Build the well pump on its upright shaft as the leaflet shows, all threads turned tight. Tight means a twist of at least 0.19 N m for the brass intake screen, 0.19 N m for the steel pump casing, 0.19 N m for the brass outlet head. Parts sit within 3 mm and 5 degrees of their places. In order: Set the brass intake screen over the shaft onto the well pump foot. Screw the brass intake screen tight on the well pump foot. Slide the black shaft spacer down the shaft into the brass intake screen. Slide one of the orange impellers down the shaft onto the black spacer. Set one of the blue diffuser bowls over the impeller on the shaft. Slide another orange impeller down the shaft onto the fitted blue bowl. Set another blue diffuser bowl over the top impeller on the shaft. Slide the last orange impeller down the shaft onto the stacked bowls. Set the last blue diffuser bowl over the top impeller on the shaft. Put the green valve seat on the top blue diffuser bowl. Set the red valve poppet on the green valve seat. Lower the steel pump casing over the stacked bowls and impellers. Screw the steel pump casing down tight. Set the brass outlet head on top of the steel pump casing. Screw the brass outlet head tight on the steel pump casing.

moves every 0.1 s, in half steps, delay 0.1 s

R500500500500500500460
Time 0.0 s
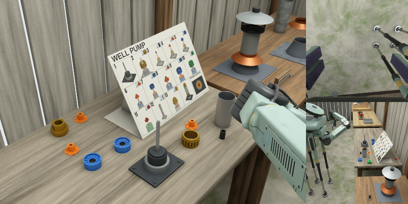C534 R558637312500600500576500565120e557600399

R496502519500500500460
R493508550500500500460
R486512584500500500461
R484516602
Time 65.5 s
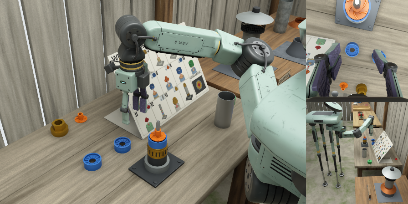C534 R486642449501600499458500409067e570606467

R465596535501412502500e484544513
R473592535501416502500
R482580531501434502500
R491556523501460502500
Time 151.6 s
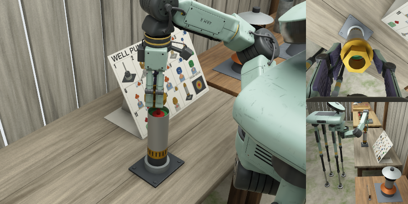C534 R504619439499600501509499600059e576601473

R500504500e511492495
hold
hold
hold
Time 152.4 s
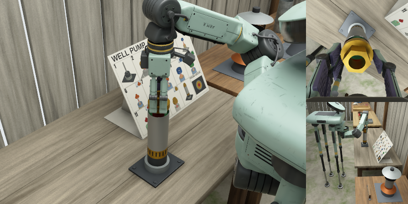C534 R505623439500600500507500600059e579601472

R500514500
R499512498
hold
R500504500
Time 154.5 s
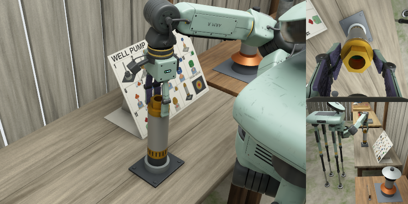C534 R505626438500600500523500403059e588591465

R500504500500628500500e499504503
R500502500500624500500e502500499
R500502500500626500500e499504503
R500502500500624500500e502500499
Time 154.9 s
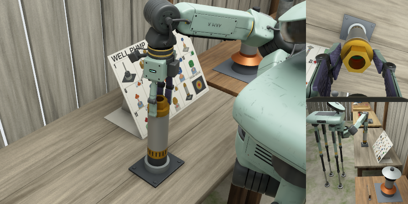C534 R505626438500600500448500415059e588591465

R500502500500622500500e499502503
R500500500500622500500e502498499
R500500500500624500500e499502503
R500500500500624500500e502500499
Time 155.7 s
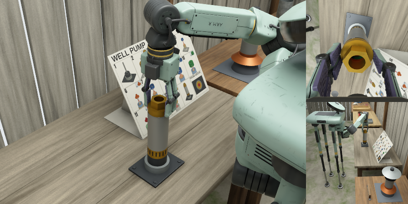C534 R505626439500600500418500558059e589589463

Re496506505
R500500500500502500500
R500500500500494500500
R500500500500462500500
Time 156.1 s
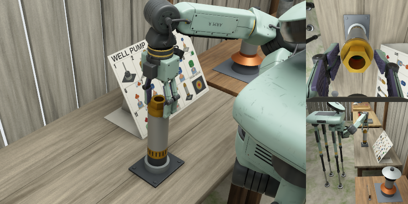C534 R505626439500600500425500566066e589589463

R500500500500428500500
R500502500500402500500e459564546
R500502500500388500500e462558540
R499500498500382500500e479528519
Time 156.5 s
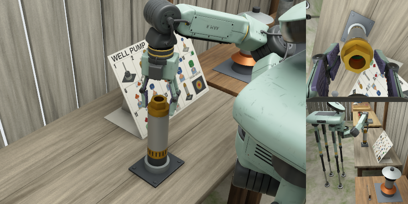C534 R505626438499600500402499520066e584596469

R500500500502382499500e496500501
R502500499502382499500e502492496
R500500500500382500500e498502501
R500500500500382500500e497504502
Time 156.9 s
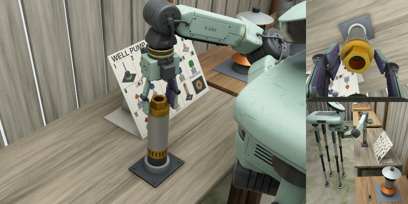C534 R505626438500600500419500442066e582600471

R500500500500382500500e497500499
R500500500500382500500e502494496
R500500500500384500500e500500500
R500500500500384500500e497504502
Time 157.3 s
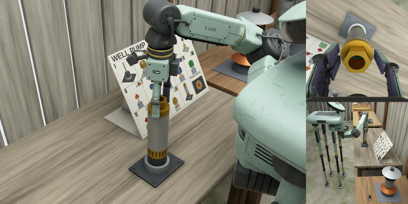C534 R505626438500600500488500401066e582600471

R500500500500382500500e498502501
R500500500500384500500e501496497
R502500499500382500500e502494496
R502500499500380500500e498502501
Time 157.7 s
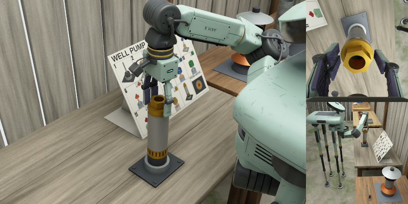C534 R505626438500600500572500431066e582600471

R500500500500380500500e498502501
R498500501500384500500e502498499
R500500500500384500500e504492495
R500500500500384500500e497504502
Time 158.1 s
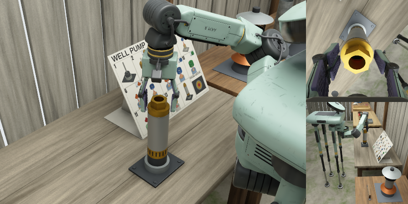C534 R505626438500600500600500496066e581600471

R500500500500384500500e493508504
R500500500500406500500e500500500
R500500500500430500483e500498500
R500500500500462500500
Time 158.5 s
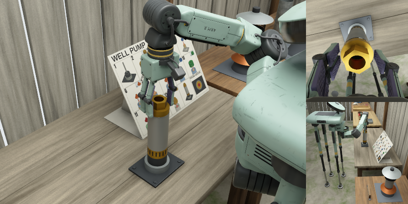C534 R505626438500600500574500567066e581601472

hold
R500500500500498500500
hold
hold
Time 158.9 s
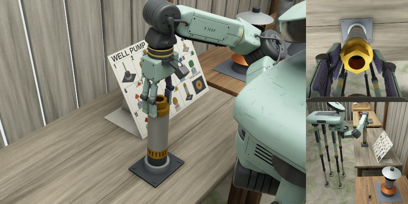C534 R505626438500600500569500572059e581601472

hold
hold
hold
hold
R500500500500540500500
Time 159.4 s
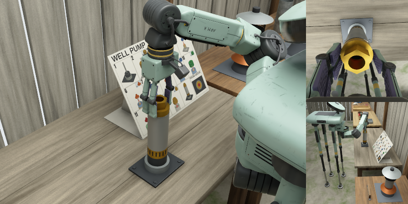C534 R505626438500600500569500572058e581601472

R500500500500582500500e538446463
R500500500500610500500
R500500500500620500500e531452463
R500500500502624499500e510480486
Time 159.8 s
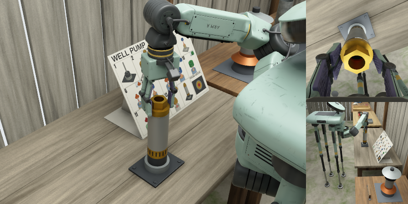C534 R505626438500600499598500522058e588591464

R500500500502626499500e502494496
R500500500500628500500e499498498
R500500500500628500500e501498497
R500500500500628500500e500500500
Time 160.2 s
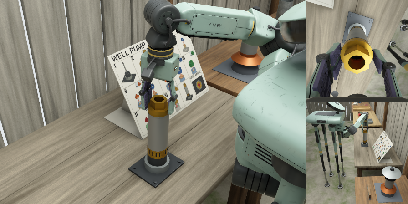C534 R505626438500600500579500438058e588590464

R500500500500628500500e496506505
R500500500500628500500e497502502
R500500500500628500500e498500501
R500500500500628500500e502496496
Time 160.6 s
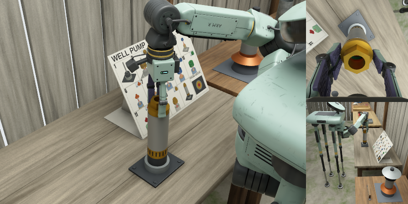C534 R505626438500600500513500401058e588590464

R500500500500628500500e500500500
R500500500500626500500e496506505
R500500500500626500500e499502503
R500500500500626500500e498502501
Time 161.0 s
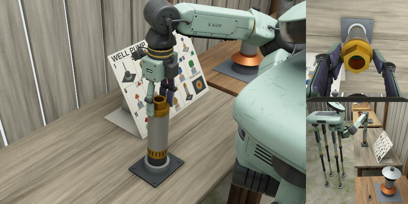C534 R505626438500600500423500436058e588590464

R502500499500630500500e502496496
R500500500500628500500e500500500
R500500500500626500500e504494495
R500500500500600500500e501502502
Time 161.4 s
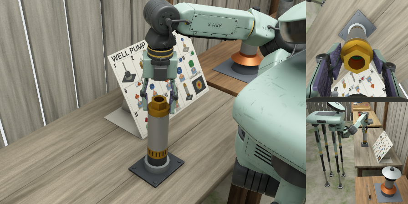C534 R505626438500600500402500522058e588590464

R502500499500574500510e504494495
R500500500500542500507
hold
hold
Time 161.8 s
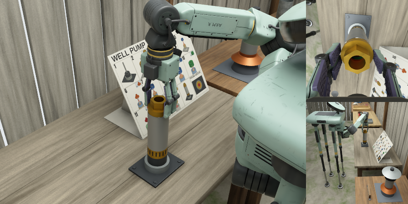C534 R505626438500600500421500561063e589589463

R500500500500494500500
R500500500500460500500
R499500498500422500500
R500502500500390500500e456572553
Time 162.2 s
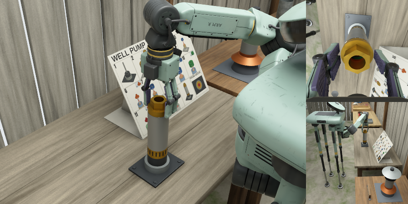C534 R505626438500600500412500548065e586593466

R500502500500378500500e463556539
R500500500500374500500e479530519
R500500500500374500500e495506503
R502500499500372500500e497500499
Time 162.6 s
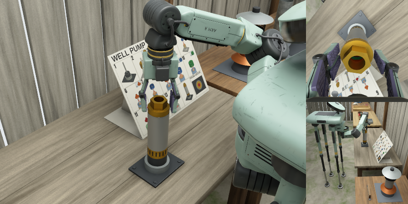C534 R505626438500600500403500476065e581601471

R500500500500372500500e502498499
R500500500500370500500e499498498
R500500500500374500500e501496497
R502500499500374500500e500500500
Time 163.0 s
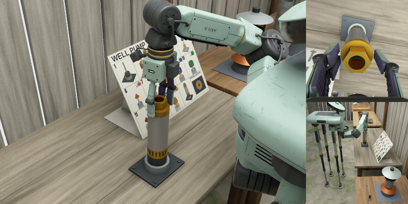C534 R505626438500600500458500409065e581601472

R502500499500374500500e502498499
R500500500500374500500e498500501
R500500500500374500500e499498498
R500500500500372500500e498502501
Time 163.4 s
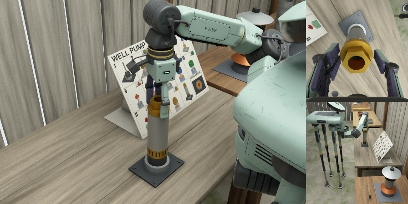C534 R505626438500600500544500410065e581601472

R500500500500374500500e502498499
R500500500500370500500e500500500
R500500500500372500500e502498499
R500500500500370500500e498502501
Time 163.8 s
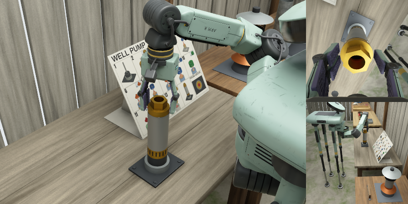C534 R505626438500600500599500489065e581601472

R498500501500376500500e503496498
R500500500500400500500e498502501
R500500500500426500483e505494497
R500500500500460500500
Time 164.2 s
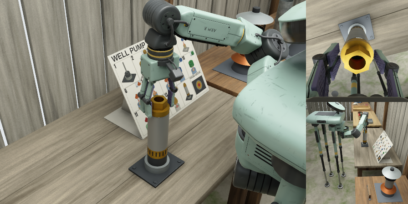C534 R505626438500600500581500558065e581601471

R500500500500484500500e507492496
hold
hold
hold
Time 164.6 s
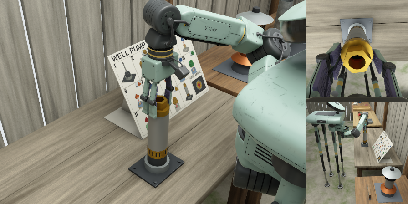C534 R505626438500600500569500572058e582599471

R500500500500508500500
R500500500500540500500
R500500500500578500500
R500500500500606500500e536446460
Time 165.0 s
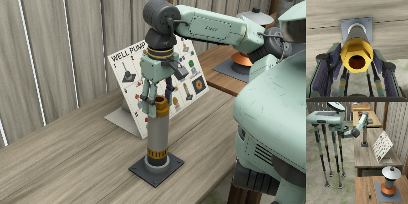C534 R505626438500600500577500564058e583598470

R500500500500620500500e521468474
R500500500500626500500e509486489
R500500500500628500500e500500500
R500500500502628499500e501496497
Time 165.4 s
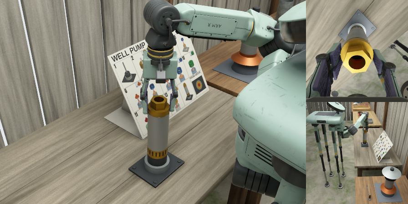C534 R505626438500600500599500490058e588591464

R500500500502626499500e498502501
R502500499500628500500e502496496
R502500499500628500500e500500500
R502500499500626500500e498504504
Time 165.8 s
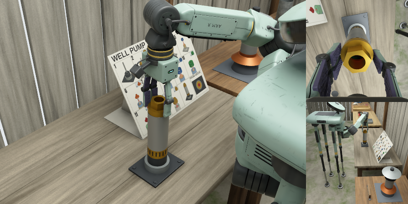C534 R505626438500600500554500416058e588590464

R502500499500630500500e498502501
R502500499500628500500e500500500
R502500499500626500500e501496497
R502500499500626500500e498500501
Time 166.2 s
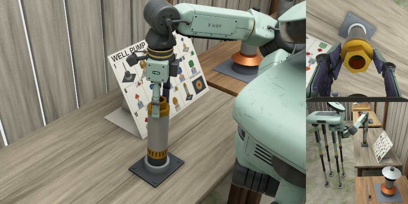C534 R505626438500600500467500405058e588590464

R502500499500626500500e497502502
R501500497500626500500e498500501
R501500497500630500500e500500500
R501500497500630500500e501498497
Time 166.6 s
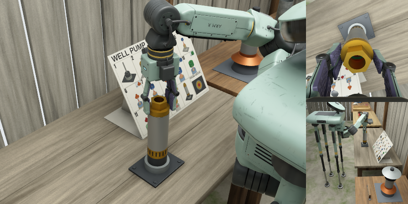C534 R505627439500600500406500465058e588590464

R501500497498622501500e498504501
R499500498498602501500e503492493
R499500498498574501500
R499500498498542501500
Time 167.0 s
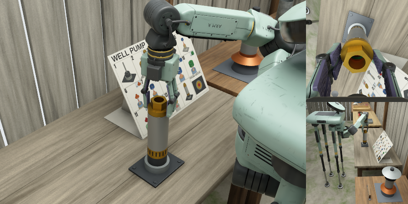C534 R505627439500600500412500547058e588590464

hold
R499500498500502500500
hold
R499500498500498500510
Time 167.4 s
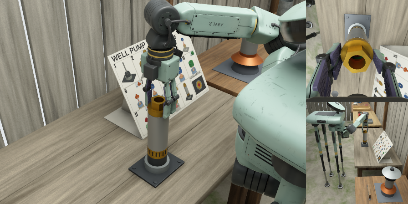C534 R505627439500600500422500563058e590587461

R499500498500498500507
hold
hold
R500500500500494500500
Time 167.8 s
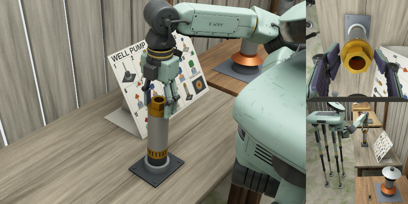C534 R505627438500600500422500562065e590587461

R500500500500462500500
R500500500500426500500e473552542
R500500500500400500500
R500500500500386500500
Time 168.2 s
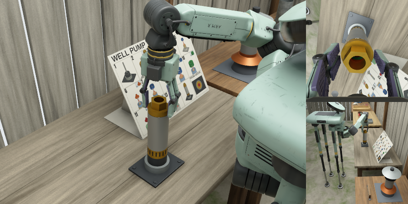C534 R505627438500600500403500522065e585595468

R500500500500382500500e471542529
R500502500500380500500e490510507
R500500500502380499500e501494497
R500500500500380500500e499498498
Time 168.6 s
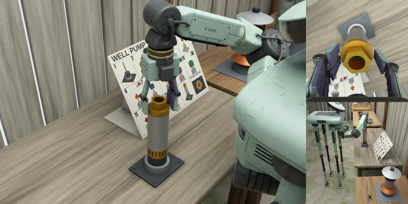C534 R505627438500600500419500442065e582600471

R500500500500380500500e499498498
R500500500500380500500e502498499
R502500499500380500500e499498498
R500500500500380500500e497500499
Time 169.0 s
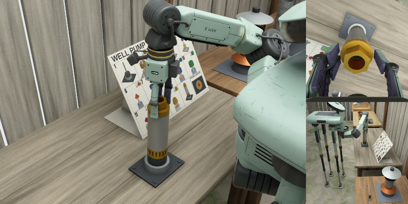C534 R505627438500600500479500402065e582600471

R500500500500378500500e498502501
R500500500500380500500e502498499
R500500500500382500500e502498499
R500500500500380500500e500500500
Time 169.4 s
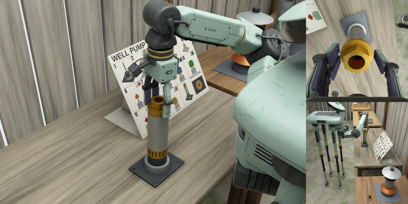C534 R505627438500600500560500420065e582600471

R500500500500380500500e502498499
R500500500500382500500e502498499
R501500502500380500500e500500500
R501500502500380500500e502498499
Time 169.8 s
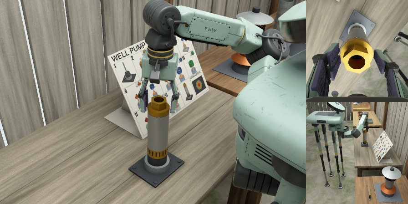C534 R505627438500600500600500492065e582600471

R500500500500380500500e502498499
R500500500500382500500e497504502
R500500500500402500500e500500500
R500500500500430500483e497504502
